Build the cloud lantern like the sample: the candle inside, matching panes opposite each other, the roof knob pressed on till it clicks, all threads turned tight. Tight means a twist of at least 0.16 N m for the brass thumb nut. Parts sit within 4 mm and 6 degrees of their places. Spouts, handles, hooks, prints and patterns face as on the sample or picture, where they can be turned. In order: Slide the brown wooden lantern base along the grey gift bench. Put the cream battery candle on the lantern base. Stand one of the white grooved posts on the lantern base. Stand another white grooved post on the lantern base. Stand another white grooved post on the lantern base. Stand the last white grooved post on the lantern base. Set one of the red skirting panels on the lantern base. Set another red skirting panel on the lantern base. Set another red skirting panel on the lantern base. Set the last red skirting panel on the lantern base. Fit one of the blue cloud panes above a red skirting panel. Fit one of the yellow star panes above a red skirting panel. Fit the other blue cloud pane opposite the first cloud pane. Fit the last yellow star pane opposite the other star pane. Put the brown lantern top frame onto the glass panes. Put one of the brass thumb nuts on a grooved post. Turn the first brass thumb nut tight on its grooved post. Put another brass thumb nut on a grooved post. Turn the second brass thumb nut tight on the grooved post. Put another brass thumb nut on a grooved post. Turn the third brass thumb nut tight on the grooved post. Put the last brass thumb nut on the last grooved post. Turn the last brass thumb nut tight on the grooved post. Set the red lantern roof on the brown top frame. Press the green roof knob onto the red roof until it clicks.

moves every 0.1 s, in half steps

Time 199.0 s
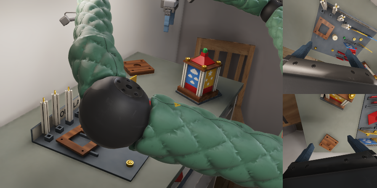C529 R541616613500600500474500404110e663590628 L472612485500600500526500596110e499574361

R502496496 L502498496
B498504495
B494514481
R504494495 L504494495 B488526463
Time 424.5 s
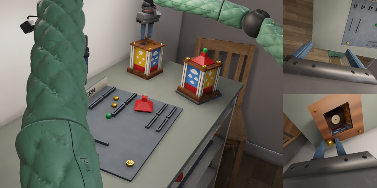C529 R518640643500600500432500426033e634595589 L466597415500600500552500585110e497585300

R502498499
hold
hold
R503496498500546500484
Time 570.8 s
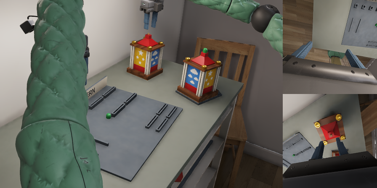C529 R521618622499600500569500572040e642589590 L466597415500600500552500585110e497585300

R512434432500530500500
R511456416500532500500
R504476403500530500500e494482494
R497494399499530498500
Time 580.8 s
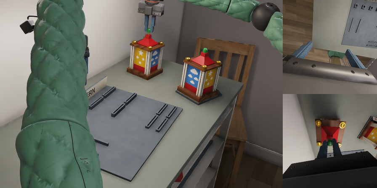C529 R520626626500600500594500466017e641588590 L466597415500600500552500585110e497586300

R503512501
R502508499
hold
hold
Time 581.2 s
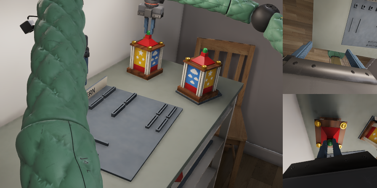C529 R520629626500600500594500466017e642589590 L466597415500600500552500585110e497586300

hold
R502502499
R502508499
R503514498
R503520498
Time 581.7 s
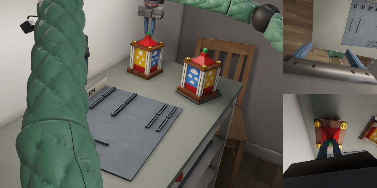C529 R520629626499600500594501466017e642589590 L466597415500600500552500585110e497586300

R502524499
R502530499
hold
hold
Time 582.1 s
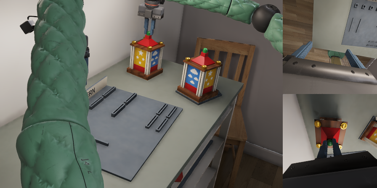C529 R520629626499600500594501466017e642589590 L466597414500600500552500585110e496586300

R502514499
R502500499499500498519
R502498499
hold
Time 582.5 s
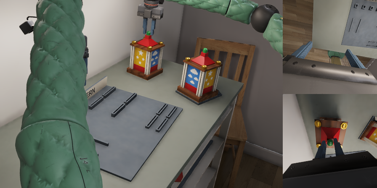C529 R520630627500600500594500466036e641589590 L465598415500600500552500585110e496586300

hold
hold
hold
hold
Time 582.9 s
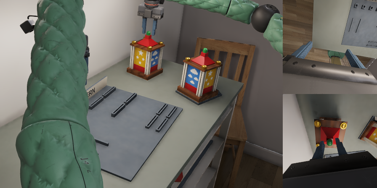C529 R520629626500600500594500466036e642589590 L466597415500600500552500585110e497586300

R502498499
hold
R503494498500500500524
R503488498
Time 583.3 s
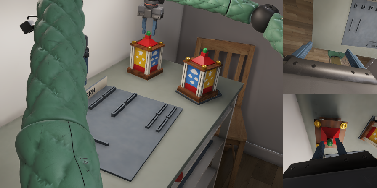C529 R520629626500600500594500466043e642589590 L465597415500600500552500585110e497586300

R504478499
R508464497
R515456490
R541466475
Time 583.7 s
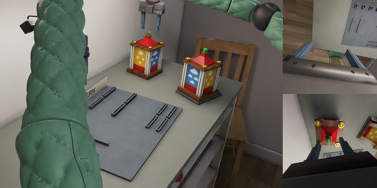C529 R521623626500600500594500466060e643587590 L466597415500600500552500585110e497586300

R566484462e557500512
R581494455e571504515
R582496454e569508513
R571498459
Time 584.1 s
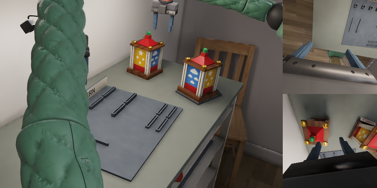C529 R537621617500600500594500466060e661587593 L466597415500600500552500585110e497585300

R556498465
R538500474
R523498484
hold
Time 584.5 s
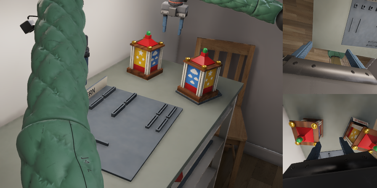C529 R546621612500600500594500466060e670589594 L466597415500600500552500585110e497586300

R505496497
hold
hold
hold
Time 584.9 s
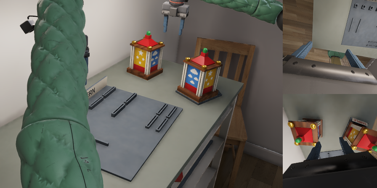C529 R546621611500600500594500466060e670589595 L466597415500600500552500585110e497586300

hold
hold
hold
hold
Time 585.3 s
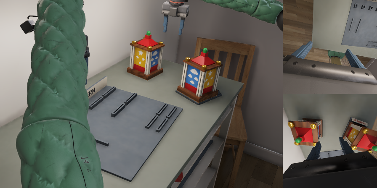C529 R546621611500600500594500466060e670589595 L466597415500600500552500585110e497586300

done
